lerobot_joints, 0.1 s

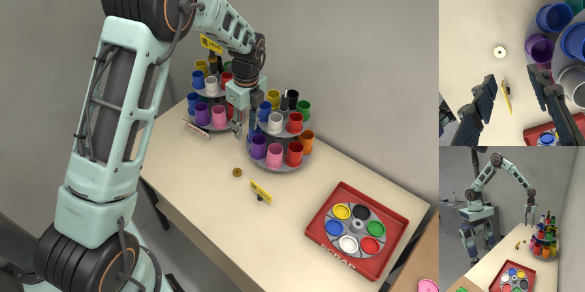R joints -28 40 -2 96 2 45 -71, 503 230 217, 0 0 -100, 99 10 0, 48. Torso joints 446. Base. Camera 114 -249 905, 33 53 -78, 81 -58 -6
{"j1.pos": -27.8, "j2.pos": 40.2, "j3.pos": -2.4, "j4.pos": 95.6, "j5.pos": 2.1, "j6.pos": 44.6, "j7.pos": -71.4, "grip.pos": 35, "t1.pos": 445.6, "forward.pos": 0.0, "left.pos": 0.0, "turn_left.pos": 0.0}

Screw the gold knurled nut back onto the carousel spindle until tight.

{"j1.pos": -25.5, "j2.pos": 44.3, "j3.pos": 2.1, "j4.pos": 99.7, "j5.pos": -2.8, "j6.pos": 36.2, "j7.pos": -84.2, "grip.pos": 35, "t1.pos": 445.5, "forward.pos": -0.1, "left.pos": -0.2, "turn_left.pos": 0.0}
